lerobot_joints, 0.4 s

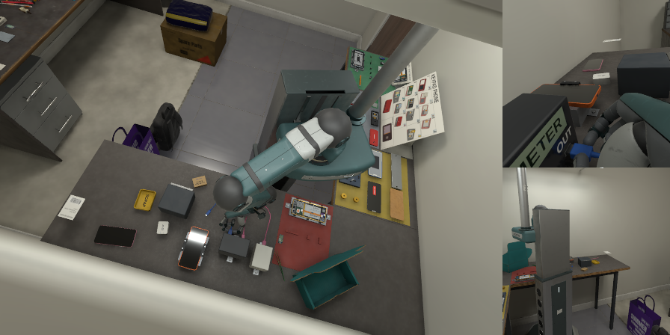R joints 65 99 121 -97 64, 232 -279 39, 71 -25 -65, -35 -94 -2, 5, tips 18 33 107, 18 59 108, 6 45 63. Torso joints 869. Base. Camera 420 -359 1102, -41 18 -89, 13 98 14
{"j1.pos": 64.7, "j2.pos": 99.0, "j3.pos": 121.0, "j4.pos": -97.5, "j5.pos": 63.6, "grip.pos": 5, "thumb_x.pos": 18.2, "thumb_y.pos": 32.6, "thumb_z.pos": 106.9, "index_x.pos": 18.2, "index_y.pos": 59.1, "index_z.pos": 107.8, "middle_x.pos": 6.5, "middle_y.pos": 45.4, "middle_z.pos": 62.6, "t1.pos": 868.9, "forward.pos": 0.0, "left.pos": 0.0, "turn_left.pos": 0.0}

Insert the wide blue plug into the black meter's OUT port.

{"j1.pos": 64.6, "j2.pos": 98.6, "j3.pos": 120.6, "j4.pos": -96.8, "j5.pos": 63.6, "grip.pos": 0, "thumb_x.pos": 21.0, "thumb_y.pos": 54.7, "thumb_z.pos": 92.8, "index_x.pos": 23.7, "index_y.pos": 38.1, "index_z.pos": 92.1, "middle_x.pos": 6.5, "middle_y.pos": 45.1, "middle_z.pos": 62.5, "t1.pos": 868.9, "forward.pos": 0.1, "left.pos": 0.0, "turn_left.pos": 0.0}
